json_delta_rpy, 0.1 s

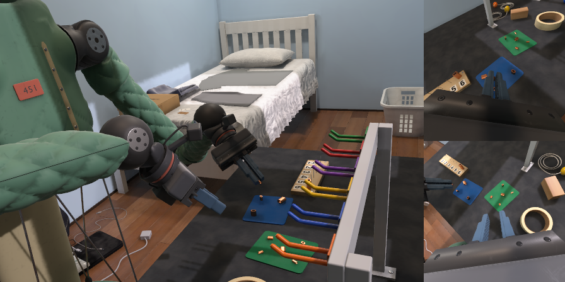R 677 -129 138, 42 50 -76, 77 -64 0, 23. L 671 110 71, 73 -39 -56, -64 -68 -36, 5. Camera 988 -684 504, -44 82 -36, 89 43 -11

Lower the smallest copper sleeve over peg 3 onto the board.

{"right": {"position": {"x": 0.0, "y": -0.1, "z": 0.0}}, "left": {"position": {"x": 4.7, "y": 8.1, "z": 0.9}, "rotation": {"roll": 7.3, "pitch": -1.6, "yaw": -5.1}, "grip": 0.06}}
